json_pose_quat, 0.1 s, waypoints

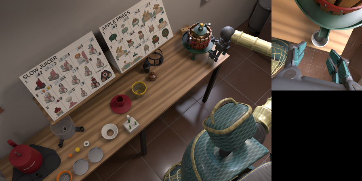R 628 -561 872, 3 0 -100, 15 -99 0, 74. Base. Camera -47 446 2323, 45 -22 -87, -52 -85 -5
{"arm": {"position": [0.628, -0.561, 0.872], "rotation": [0.001, 0.997, 0.074, 0.014], "gripper": 0.074}, "base": [0.000, 0.000, 0.000]}

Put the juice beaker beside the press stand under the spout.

{"arm": {"position": [0.617, -0.563, 0.896], "rotation": [-0.001, 0.997, 0.080, -0.001]}}
